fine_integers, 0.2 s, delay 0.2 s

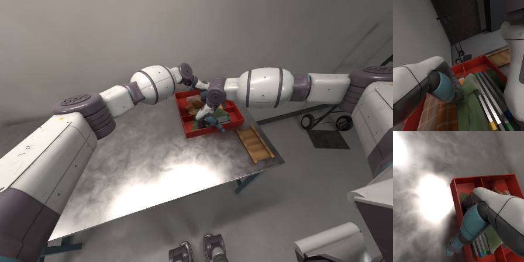R 582 -206 55, -30 -35 -89, 59 66 -46, 86, tips 21 -14 151, 22 130 153, 9 54 93. L 745 -254 81, -18 -16 -97, -14 98 -13, 0, tips 20 -48 151, 25 -66 153, 8 -56 79. Base. Head -14 54. Camera 163 -18 673, 56 -14 -81, -25 -97 0
58211,-20626,5452,-10338,-27149,6749,8579,2110,-1409,15147,2175,13014,15255,852,5407,9300,74523,-25391,8102,1947,-29369,2175,0,1992,-4795,15149,2527,-6633,15330,846,-5578,7872,0,0,0,-2502,9512

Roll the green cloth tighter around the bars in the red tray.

57477,-20668,5269,-10252,-27072,6871,8664,2112,-1422,15143,2277,13263,15174,854,5408,9313,74571,-25396,8092,1945,-29371,2173,0,2484,-7548,13975,3002,-4067,14103,846,-5583,7866,5,11,1,-2481,9511
